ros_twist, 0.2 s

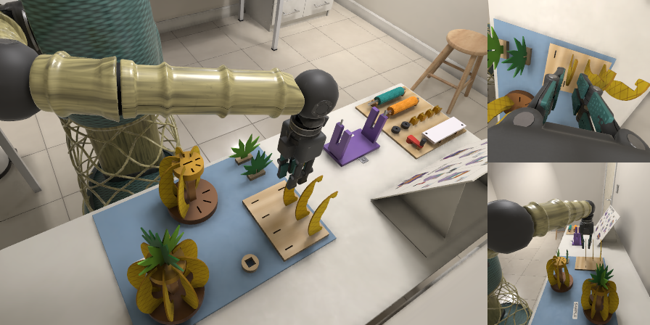R 649 361 152, 0 0 -100, 99 17 0, 25. Camera 1047 52 760, -59 27 -76, 36 93 5

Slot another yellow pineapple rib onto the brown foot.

twist: {linear: {x: 0.000, y: 0.000, z: -0.071}, angular: {x: 0.00, y: 0.00, z: 0.00}}
gripper: {position: 0.025}
